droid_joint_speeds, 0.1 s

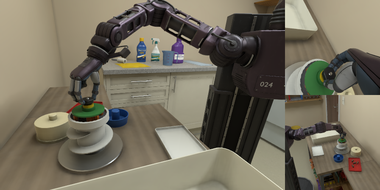R joints 30 123 -58 98 106 -29 16, 313 -588 978, -1 0 -100, 86 -50 -1, 25, tips 12 20 104, 19 58 105, 5 57 105, -8 34 50, -18 34 44. Torso joints 607. Base. Camera 680 -366 1139, -93 -16 -34, -18 98 4

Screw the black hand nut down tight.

[-1.19, 0.48, 0.37, 0.31, -1.41, 0.12, 3.22, 0.87, 0.000, 0.000, 0.000, 0.000, 0.000, 0.000, 0.000, 0.000, 0.000, 0.000, 0.010, -0.008, -0.001, 0.012, -0.010, 0.007, 0.000, 0.000, 0.00]
